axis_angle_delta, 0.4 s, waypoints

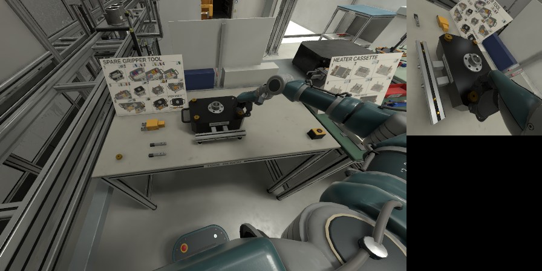R 553 -350 953, 0 2 -100, 86 51 1, 16, tips 8 25 124, 21 68 126, 7 45 70, -10 42 62, -22 40 56. Base. Head -17 52. Camera 125 -27 1421, 59 -18 -79, -29 -96 0

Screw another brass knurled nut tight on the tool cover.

position: 0.0 0.0 0.0; gripper: 0.0; thumb: -0.3 1.5 -0.1; index: 0.5 -1.6 -0.2; ring: 0.0 0.0 0.0; little: 0.1 0.0 -0.1
base: 0.0 0.0 0.0
